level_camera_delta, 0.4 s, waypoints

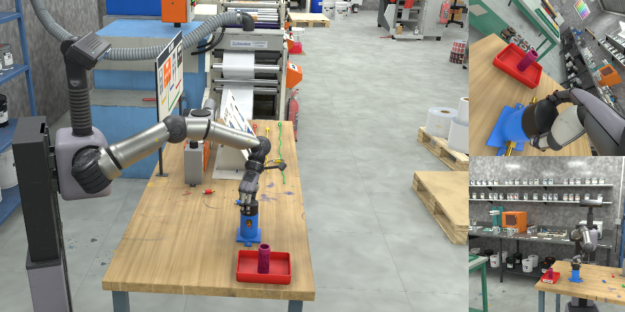R 67 829 1482, 0 100 0, -45 0 -89, 50, tips 6 8 104, 22 70 105, 6 71 105, -8 36 46. Base. Camera 945, 1 40 92, 100 -2 0

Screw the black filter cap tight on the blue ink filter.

R500500500501524500483t518535491i496480497m498480495r500500500 B500500500
